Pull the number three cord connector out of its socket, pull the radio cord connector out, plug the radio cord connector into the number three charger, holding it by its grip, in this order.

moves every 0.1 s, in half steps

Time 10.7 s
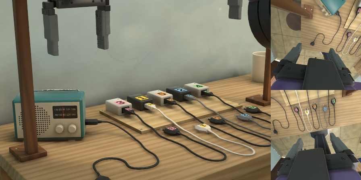C516 R563527499500600500583500555094e641467528 L472538462500600500583500555094e536445423

L500500500500500500497
L504506511
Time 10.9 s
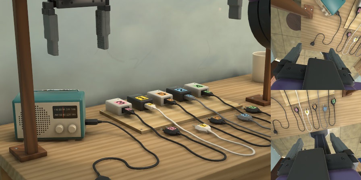C516 R563527499500600500583500555094e641467528 L472538462500600500583500555091e536445423

L509518527502500501492
L520534553503500502500
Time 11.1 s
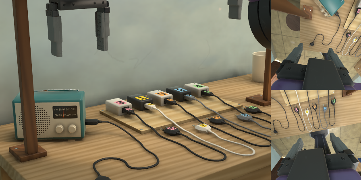C516 R563527499500600500583500555094e641467528 L473539464500600500583500555086e536446423

L529552577505500504494
L534562597506498505500
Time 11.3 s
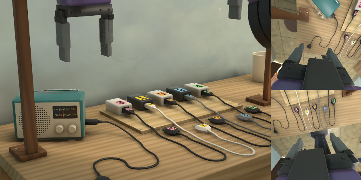C516 R563527499500600500583500555094e641467528 L476545473498600502583500556080e535448429

L538568605506498505494
L540570609509500504500
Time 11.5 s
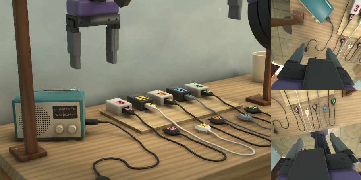C516 R563527499500600500583500555094e641467528 L478549480497600503583501556074e535449432

L539572610509500504495
L539572610509500504500
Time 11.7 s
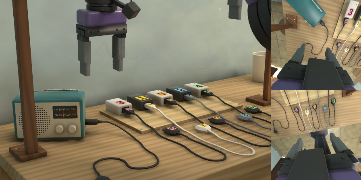C516 R563527499500600500583500555094e641467528 L481555489496600505583500556069e535452438

L541572612509498504494
L541572612509500504500
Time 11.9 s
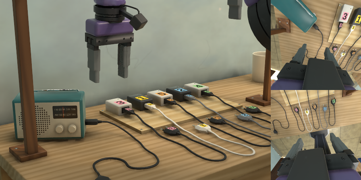C516 R562527499500600500583500555094e641467528 L485561498495600507583500556063e535455444

L541572612508500506494
L541570612508500506500
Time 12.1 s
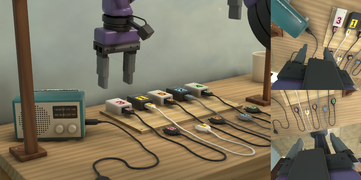C516 R563527499500600500583500555094e641467528 L488567507493599509583500556057e535460450

L541570612509500504496
L538566605509498504500e501564561
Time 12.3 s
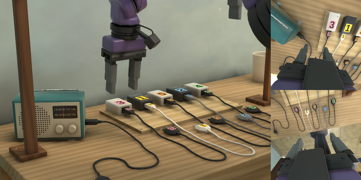C516 R563527499500600500583500555094e641467528 L491573516492599511583500556053e536465456

L535560592e495560549
L527548573506500505500e492548537
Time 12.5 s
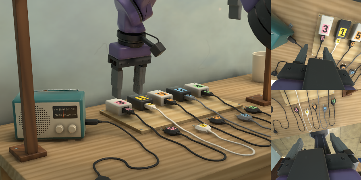C516 R563527499500600500583500555094e641467528 L494578523491599512582500557053e535470461

L520534553e493536525
L510518533
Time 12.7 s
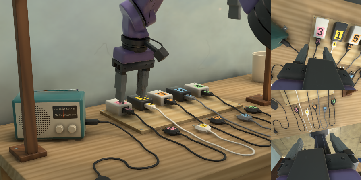C516 R562527499500600500583500555094e641467528 L495581527490599513582501557053e535473463

L505508516
hold
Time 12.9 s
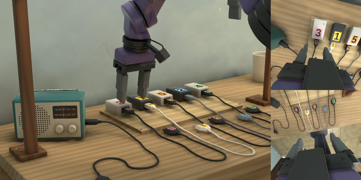C516 R563527499500600500583500555094e641467528 L496581529490599514583501557053e535475464

hold
hold
L496516505501498498491
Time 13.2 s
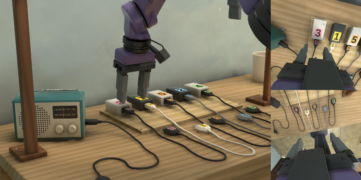C516 R563527499500600500583500555094e641467528 L496581529490598514583500556053e535475464

L493532510501498498485
L490546513
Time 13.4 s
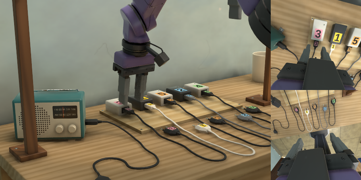C516 R563527499500600500583500555094e641467528 L495584530490598514582500557038e534476465

L490550513
L494544511
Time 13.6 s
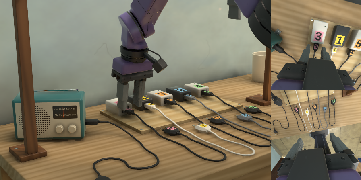C516 R562527499500600500583500555094e641467528 L494588531491599514582500557038e532480466

L498534506
hold
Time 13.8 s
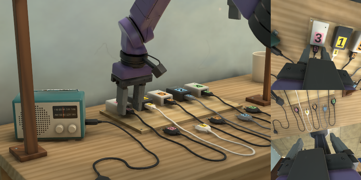C516 R562527499500600500583500555094e641467528 L494591531491599514582500557038e532482468

L500510500502500501497
hold
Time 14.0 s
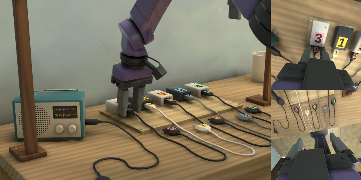C516 R563527499500600500583500555094e641467528 L494592531490598515582500557035e531483468

L500500500500500500465
L500500500
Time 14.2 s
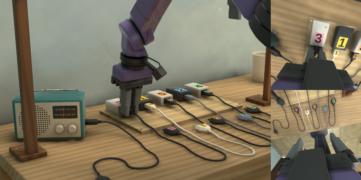C516 R563527499500600500583500555094e641467528 L494592531490598515582500557017e531483468

hold
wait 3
L507500490
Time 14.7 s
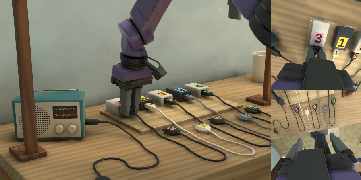C516 R563527499500600500583500555094e641467528 L494592531490598515582500557017e531483468

L513500480
L520498470
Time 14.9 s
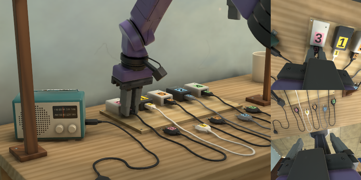C516 R562527499500600500583500555094e641467528 L494592531490598516582499557017e532482468

L529498462
L541498463
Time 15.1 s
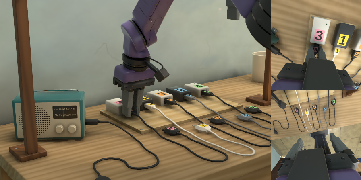C516 R562527500500600500583500555094e641467528 L496592528490598515582500557017e533480467

L548498474494502495500
L546500502494500495500e509498502
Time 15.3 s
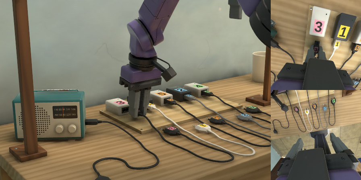C516 R563526498500600500583500555094e641467528 L500591526491599514582499557017e534478466

L547508521492500494500e504510505
L537514524e497516508
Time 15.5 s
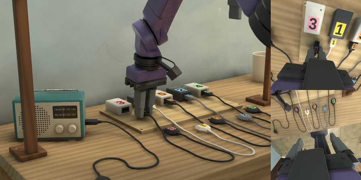C516 R562527499500600500583500555094e641467527 L504592528492599512582499557017e535479467

L526514515497500498511e495516506
L514510508e495510504
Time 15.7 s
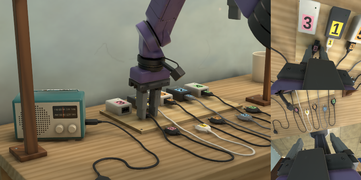C516 R563527499500600500583500555094e641467527 L506593529493599511582499557028e534480467

hold
hold
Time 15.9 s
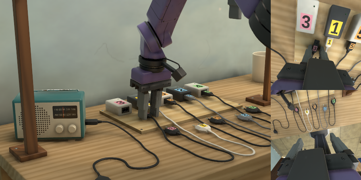C516 R563527499500600500583500555094e641467527 L507594529493599511582499557028e534481468

hold
L500500500
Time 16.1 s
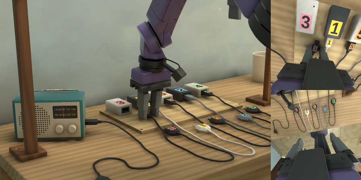C516 R563527499500600500583500555094e641467528 L507594530493599511582499557028e534481468

hold
hold
L498476499500496500500
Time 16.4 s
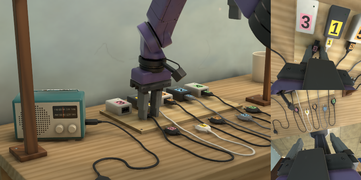C516 R563527499500600500583500555094e641467528 L507594529493599511582499557028e534481468

L497454498502488501503
L488434493505476504503e511454476
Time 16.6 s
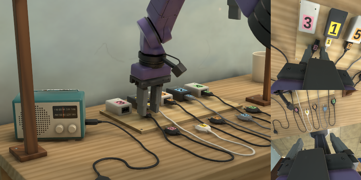C516 R562527499500600500583500555094e641467528 L506590529492599511580499560031e535479467

L478430486506466505500e506450469
L464446475505458506500e505458474
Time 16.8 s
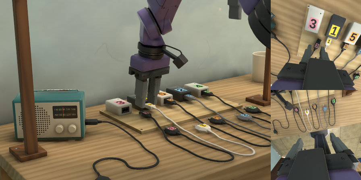C516 R563527499500600500583500555094e641467528 L504584528489599512573499568031e536475465

L453468466505454506505
L445486463507452508500
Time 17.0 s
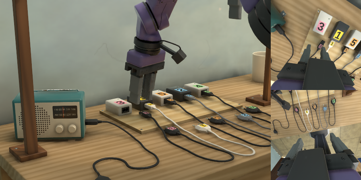C516 R563527499500600500583500555094e641467528 L500582525486598512564499577036e536472463

L442494461506452509503
L440496459506452509500e506492495
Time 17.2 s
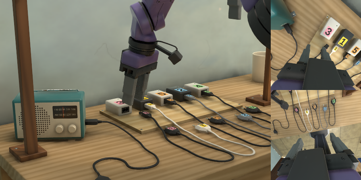C516 R563527499500600500583500555094e641467528 L494581521481597512550499587039e537471462

L442496458504452511503e499494494
L442498458504452511500e496496495
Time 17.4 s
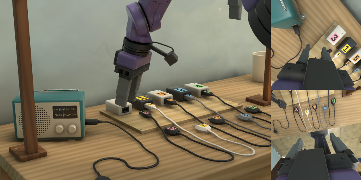C516 R563527499500600500583500555094e641467528 L491581519478597511540499591042e537471462

L442498458503452510503e497498498
L443498456503452510500e500502503
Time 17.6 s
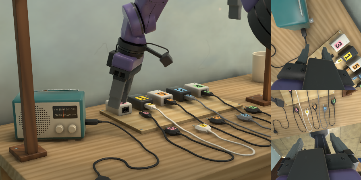C516 R562527499500600500583500555094e641467528 L486581515474596508527499596045e537470462

L444496458502454511500e502504504
L448498460502458511500e498506503
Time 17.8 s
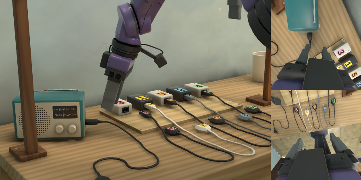C516 R563527499500600500583500555094e641467528 L481580512470595505515499599045e537471462

L454498465501462508503e493506502
L465498473500470507500e495506504
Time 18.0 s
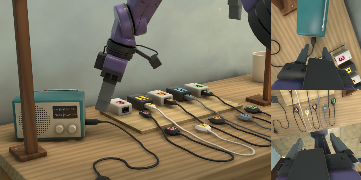C516 R563527499500600500583500555094e641467528 L477580509468595502504499600048e536471462

L476498482499480504500e498506503
L487500490
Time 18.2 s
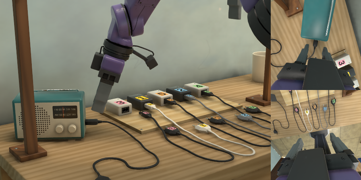C516 R562527499500600500583500555094e641467528 L476580508467594500499500600048e536471462

hold
L497498498500498500500
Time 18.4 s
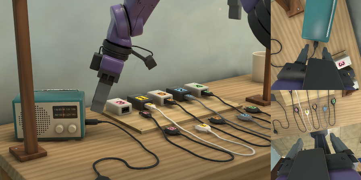C516 R563527499500600500583500555094e641467527 L475580507466594499498500600048e536472462

hold
hold
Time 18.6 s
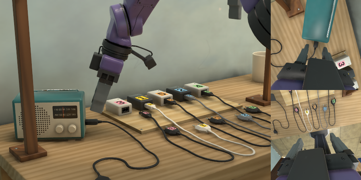C516 R563527499500600500583500555094e641467527 L475580507466594499497500600048e536472462

L500500500
L497508500500500500495
L490524500499500502500
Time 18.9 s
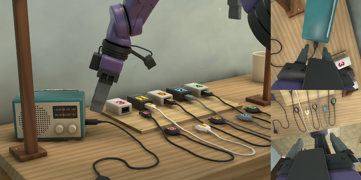C516 R563527499500600500583500555094e641467527 L475580507466594499497500600043e535472462

L484538501499500502495
L484548501
